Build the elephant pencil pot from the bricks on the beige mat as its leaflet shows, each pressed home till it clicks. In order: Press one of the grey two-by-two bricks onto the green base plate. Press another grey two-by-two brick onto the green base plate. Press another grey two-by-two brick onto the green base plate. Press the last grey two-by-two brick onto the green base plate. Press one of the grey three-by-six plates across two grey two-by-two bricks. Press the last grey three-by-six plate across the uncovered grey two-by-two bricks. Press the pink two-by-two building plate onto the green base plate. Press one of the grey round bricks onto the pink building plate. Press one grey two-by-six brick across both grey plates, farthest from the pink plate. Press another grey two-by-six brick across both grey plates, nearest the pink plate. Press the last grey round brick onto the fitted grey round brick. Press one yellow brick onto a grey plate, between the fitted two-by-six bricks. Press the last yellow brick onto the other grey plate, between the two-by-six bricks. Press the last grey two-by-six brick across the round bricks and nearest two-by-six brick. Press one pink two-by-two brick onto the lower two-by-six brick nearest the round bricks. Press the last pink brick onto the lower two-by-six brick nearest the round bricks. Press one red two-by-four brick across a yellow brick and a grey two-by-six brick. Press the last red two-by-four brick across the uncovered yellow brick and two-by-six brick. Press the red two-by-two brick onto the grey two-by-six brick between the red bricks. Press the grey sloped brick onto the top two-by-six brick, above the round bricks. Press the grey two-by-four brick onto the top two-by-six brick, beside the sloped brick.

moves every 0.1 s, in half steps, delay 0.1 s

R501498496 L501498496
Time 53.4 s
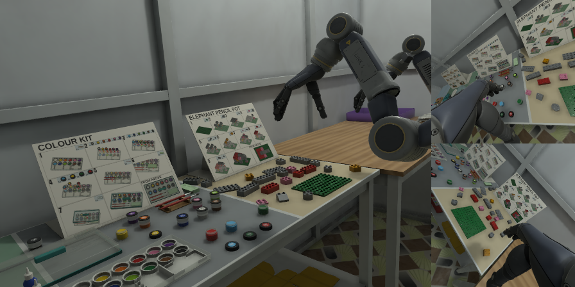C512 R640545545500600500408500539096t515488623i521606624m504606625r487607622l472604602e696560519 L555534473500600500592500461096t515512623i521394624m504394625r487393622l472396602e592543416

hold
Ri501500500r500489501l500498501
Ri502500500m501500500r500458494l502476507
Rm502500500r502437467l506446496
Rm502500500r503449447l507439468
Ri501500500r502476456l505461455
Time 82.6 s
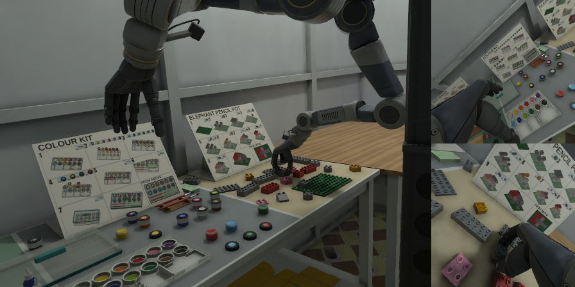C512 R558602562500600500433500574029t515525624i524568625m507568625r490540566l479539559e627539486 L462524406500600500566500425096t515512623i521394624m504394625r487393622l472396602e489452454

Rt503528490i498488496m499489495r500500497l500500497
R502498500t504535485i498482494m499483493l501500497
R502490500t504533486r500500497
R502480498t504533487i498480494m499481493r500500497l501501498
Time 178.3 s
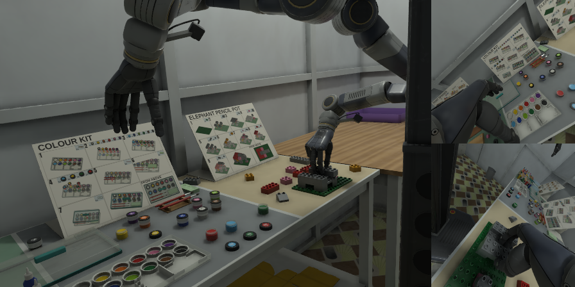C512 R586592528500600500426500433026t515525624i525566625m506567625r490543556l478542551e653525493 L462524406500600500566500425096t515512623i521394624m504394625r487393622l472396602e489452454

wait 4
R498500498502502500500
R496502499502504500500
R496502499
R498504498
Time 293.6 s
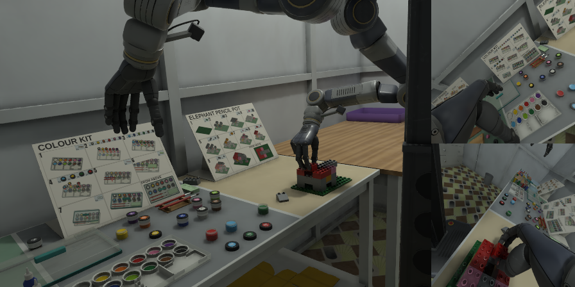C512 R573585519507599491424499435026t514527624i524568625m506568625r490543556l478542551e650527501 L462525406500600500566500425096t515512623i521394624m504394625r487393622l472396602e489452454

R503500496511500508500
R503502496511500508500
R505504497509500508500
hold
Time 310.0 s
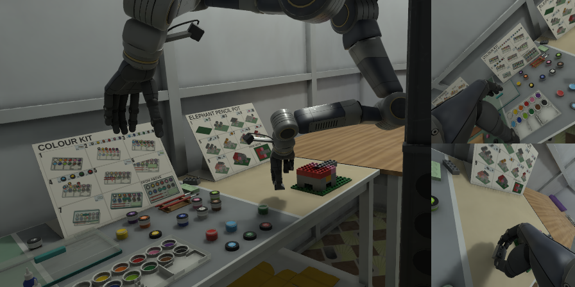C512 R542590502499600499506501600026t515525624i524566626m506566625r491540558l479540553e621538474 L462525406500600500566500425096t515512623i521394624m504394625r487393622l472396602e489452454

R520450543497454504500t502520494i498489496m500490496r499501499l500501499
R525452548499452504500i499489497
R536456554502456502500t502524493i498488497m499489496r499501499
R550462563502460498500t503527491i498486496m499488495r500502499
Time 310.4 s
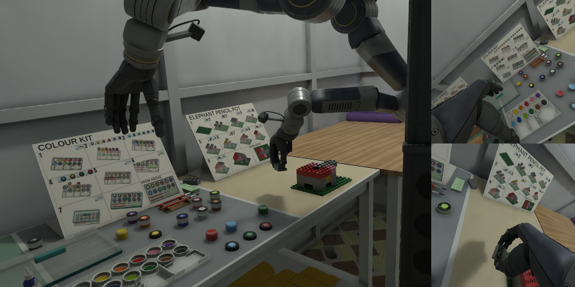C512 R546578511496600495472504596026t515525624i524566625m507566625r490541557l478542551e633532471 L462525406500600500566500425096t515512623i521394624m504394625r487393622l472396602e489452454

R563472570503468496500m499487495
R571480574501480496500
R575486574497490495500
R575490572495494493500
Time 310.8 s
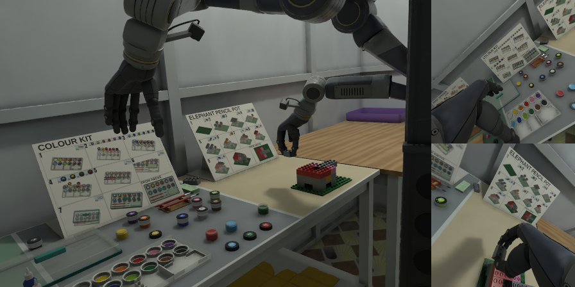C512 R559572526499600495450504587026t515525624i524566626m506566625r490543556l478542551e642526469 L462525406500600500566500425096t515512623i521394624m504394625r487393622l472396602e489452454

R579496565495496493500t502526492m499488496
R585498556497496495500
R593506535500492498500
R598514508507484504500t503525492i498487496m500488495
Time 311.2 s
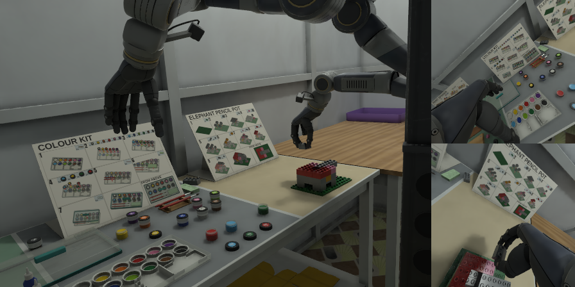C512 R576570541504600491447509584026t515525624i524566626m506566625r490543556l478542551e643524468 L462525406500600500566500425096t515512623i521394624m504394625r487393622l472396602e489452454

R592524490511482506500
R577534481513484507500t503524493m500489495e564402478
R553542482509490506500e530442484
R524544491e500490490
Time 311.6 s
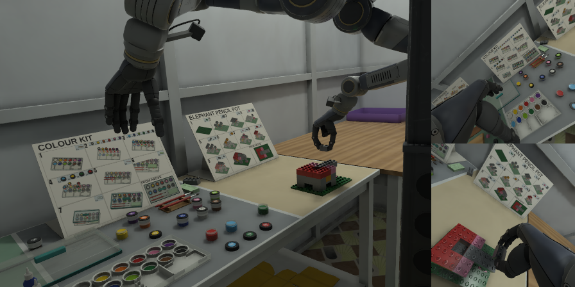C512 R595575540501600498436502577026t515525624i524566626m506566625r490543556l478542551e657505462 L463524406500600500566500425096t515512623i521394624m504394625r487393622l472396602e489452454

R504534499502500500500e490510498
R498516500e496506501
Re498502500
hold
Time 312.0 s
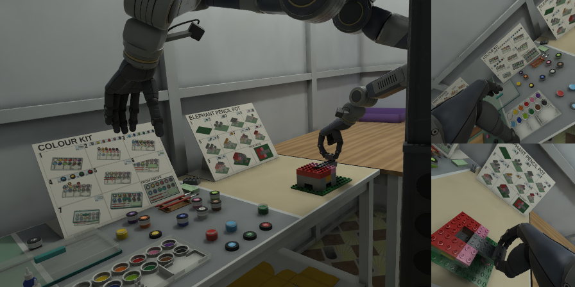C512 R597583539500600500435500576026t515525624i524566626m506566625r490543556l478542551e657504461 L462525406500600500566500425096t515512623i521394624m504394625r487393622l472396602e489452454

hold
hold
hold
hold
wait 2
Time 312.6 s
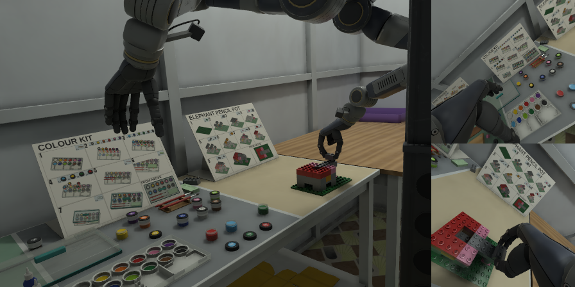C512 R597582539500600500435500576026t515525624i524566626m506566625r490543556l478542551e657504461 L462525406500600500566500425096t515512623i521394624m504394625r487393622l472396602e489452454

R500502500498500502500
R500502502495500503500
R500504502
hold
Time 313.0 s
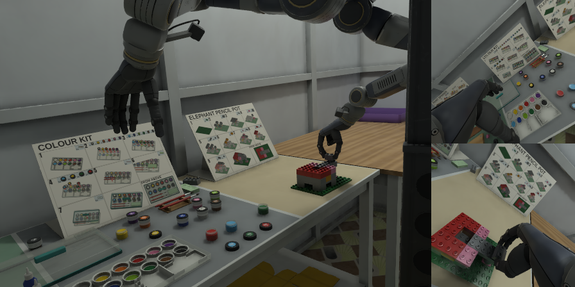C512 R597583540499600498435500576026t515525624i524566626m506566625r490543556l478542551e658505462 L462525406500600500566500425096t515512623i521394624m504394625r487393622l472396602e489452454

R502504498
R502504498
R502506498
R502506498
